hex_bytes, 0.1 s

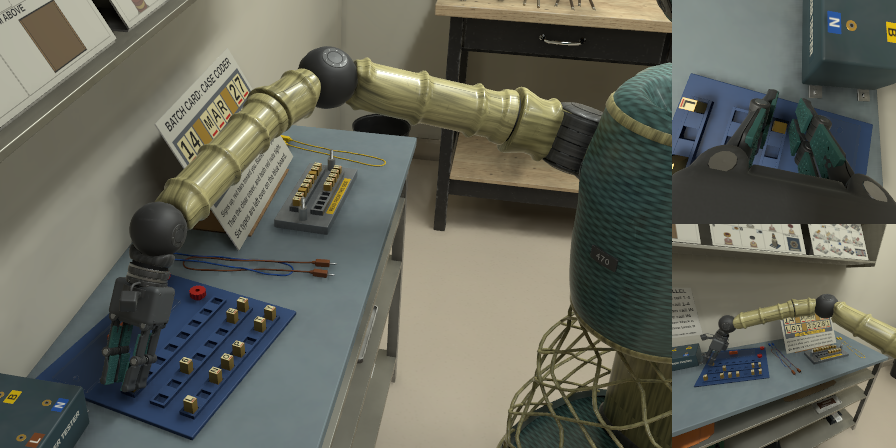R -319 889 995, -22 84 -49, -91 1 42, 26. Base. Camera 939, 0 52 85, 100 -1 0

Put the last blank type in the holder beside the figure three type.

800800800800800800C3D800800800
